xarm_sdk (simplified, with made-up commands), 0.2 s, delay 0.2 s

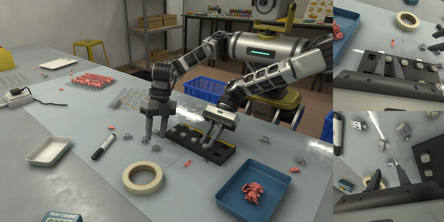R 620 -104 54, 30 10 -95, -93 26 -27, 42. L 526 38 40, 77 0 -64, 0 -100 0, 18. Base. Camera 1046 352 486, -64 -60 -48, -68 73 -2
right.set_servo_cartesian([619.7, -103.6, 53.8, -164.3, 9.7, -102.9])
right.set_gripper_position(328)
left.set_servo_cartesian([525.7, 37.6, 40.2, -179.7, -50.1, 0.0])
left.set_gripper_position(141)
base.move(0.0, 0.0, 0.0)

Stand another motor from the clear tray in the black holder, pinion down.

right.set_servo_cartesian([593.4, -189.2, 69.6, -168.4, 11.5, -113.3])
right.set_gripper_position(304)
left.set_servo_cartesian([525.7, 37.6, 39.4, -179.6, -50.0, -0.1])
left.set_gripper_position(0)
base.move(-0.1, 0.0, 0.0)
